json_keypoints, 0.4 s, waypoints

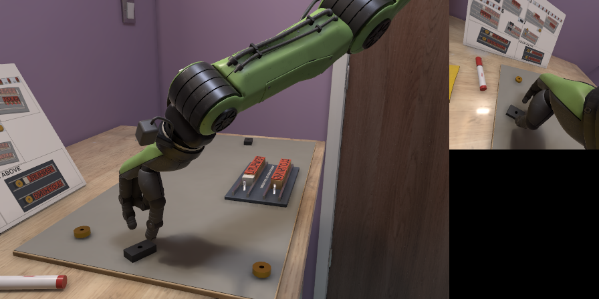R 412 -615 55, 11 -2 -99, -31 -95 -2, 19, tips 15 23 124, 15 71 125, 6 43 74, -10 40 66. Base. Camera 796 -290 320, -86 -42 -29, -44 90 0
{"arm": {"points": [397.9, -613.6, 174.3, 417.5, -597.1, 55.5, 405.7, -633.8, 54.7], "thumb": [15.2, 23.4, 124.1], "index": [15.2, 70.5, 125.5], "middle": [5.9, 43.5, 73.7], "ring": [-9.8, 40.0, 65.8]}, "base": [0.0, 0.0, 0.000]}

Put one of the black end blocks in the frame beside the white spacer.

{"arm": {"points": [398.1, -619.7, 149.5, 419.3, -602.0, 31.6, 409.5, -632.7, 29.7], "thumb": [15.2, 26.9, 124.1], "index": [15.2, 66.0, 125.5], "middle": [5.8, 43.5, 73.6], "ring": [-9.8, 40.6, 65.4]}}
